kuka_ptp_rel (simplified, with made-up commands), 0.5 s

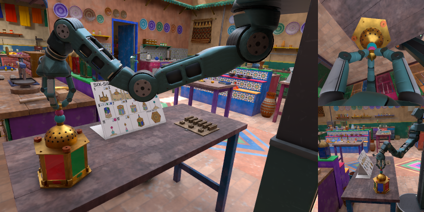R joints -49 60 73 -13 -94 -165, 487 437 273, 0 1 -100, -87 -48 0, 17, tips 0 -14 151, 15 9 151, -16 9 151. Torso joints 641. Base. Camera -184 603 466, 70 -66 -29, -67 -74 6

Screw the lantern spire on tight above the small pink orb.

PTP_REL {A1 -3.43, A2 5.66, A3 -14.04, A4 -21.72, A5 -6.90, A6 32.84}
GRIP(2.0)
SET_thumb({thumb_x 0.0, thumb_y 2.5, thumb_z -1.4})
SET_index({index_x -1.3, index_y -0.6, index_z -1.3})
SET_middle({middle_x 2.1, middle_y -1.0, middle_z -1.7})
